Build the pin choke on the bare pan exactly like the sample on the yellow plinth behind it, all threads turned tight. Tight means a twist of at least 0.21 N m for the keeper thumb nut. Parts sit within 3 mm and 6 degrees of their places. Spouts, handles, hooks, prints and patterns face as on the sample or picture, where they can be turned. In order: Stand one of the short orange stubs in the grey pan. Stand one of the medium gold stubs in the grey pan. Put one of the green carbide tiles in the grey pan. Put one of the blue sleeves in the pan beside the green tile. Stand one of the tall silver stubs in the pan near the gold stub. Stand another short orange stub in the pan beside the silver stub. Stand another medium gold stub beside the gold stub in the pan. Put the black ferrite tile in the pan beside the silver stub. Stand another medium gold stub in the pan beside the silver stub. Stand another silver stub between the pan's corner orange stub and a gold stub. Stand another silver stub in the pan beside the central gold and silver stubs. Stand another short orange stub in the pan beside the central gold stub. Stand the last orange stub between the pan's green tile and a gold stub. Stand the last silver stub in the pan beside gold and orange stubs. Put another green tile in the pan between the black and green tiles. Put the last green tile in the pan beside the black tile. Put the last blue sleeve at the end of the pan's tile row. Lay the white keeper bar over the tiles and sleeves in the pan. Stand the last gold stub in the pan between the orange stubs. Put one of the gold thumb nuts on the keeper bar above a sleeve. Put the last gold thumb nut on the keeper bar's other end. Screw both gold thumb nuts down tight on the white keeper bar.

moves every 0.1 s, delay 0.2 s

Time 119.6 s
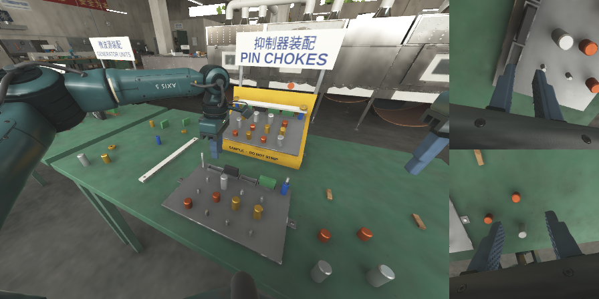C534 R592546297500600500592500461050e632520241 L490572348503600500473500404027e422519310 E506534

L450501510499483498500
L449502509500482498500
L449502509500482498500
L451502510500483498500
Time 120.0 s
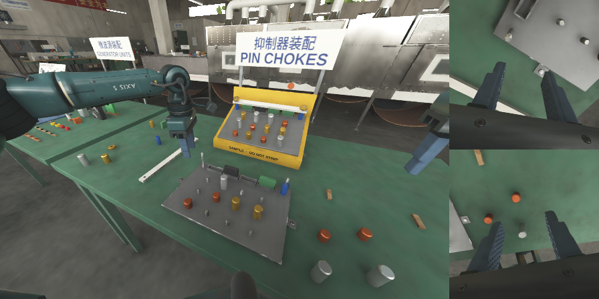C534 R592546297500600500592500461050e632520241 L467572352506600500498500400044e406521303 E506534

L451502510500483498500
L450502510501482498500
L450502510501482498500e479504481
L451502509501483498500
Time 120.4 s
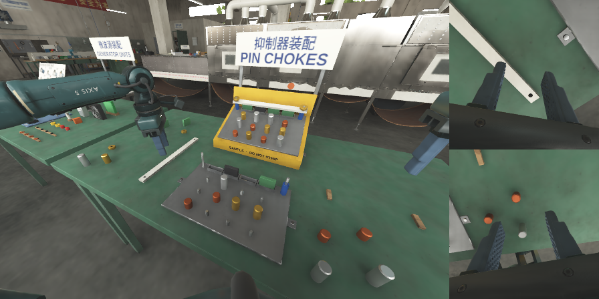C534 R592546297500600500592500461050e632520241 L445573357509600502525500403044e394525295 E506534

L450501510501483498500
L449502510501483498500
L450502510501483499500
L449502511501484499500
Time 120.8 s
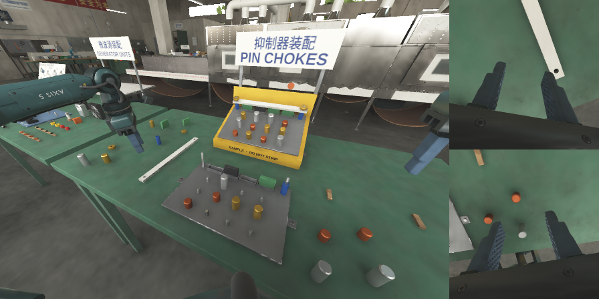C534 R592546297500600500592500461050e632520241 L423574361511599506550500413044e387527288 E506534

L449502510501485499500
L451504510501487499500
L453507509502488499500e498501499
L466510507501492500500
